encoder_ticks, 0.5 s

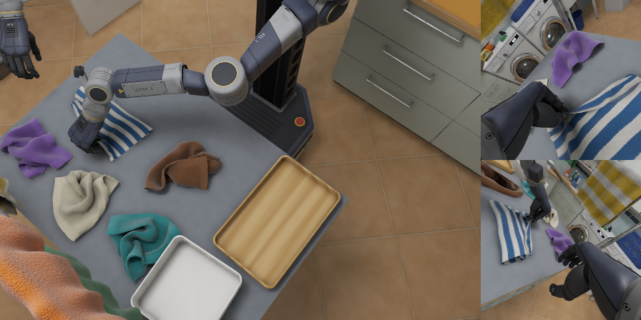R joints 54 59 -39 64 73 -85 -52, 578 -383 112, 10 10 -99, 74 66 14, 50, tips 15 15 125, 21 79 125, 4 79 126, -12 80 122, -27 82 109. L joints -15 80 -87 35 61 -58 42, 632 -131 35, -10 3 -99, -96 27 10, 0, tips 15 -40 125, 21 -51 126, 4 -47 126, -12 -47 122, -28 -49 109. Torso joints 542. Base. Camera 766 494 1099, -30 -23 -93, -61 79 0
2666,2721,1603,2778,2878,1077,1456,50,15,15,125,21,79,125,4,79,126,-12,80,122,-27,82,109,1877,2953,1058,2449,2742,1386,2521,0,15,-40,125,21,-51,126,4,-47,126,-12,-47,122,-28,-49,109,542,0,0,2048

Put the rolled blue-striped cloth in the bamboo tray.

2666,2721,1603,2778,2878,1077,1456,49,15,15,125,21,80,126,4,79,126,-12,80,122,-27,81,109,1895,2942,1007,2494,2702,1424,2614,0,17,-54,121,20,-43,123,5,-44,124,-12,-48,122,-28,-49,109,542,0,0,2048
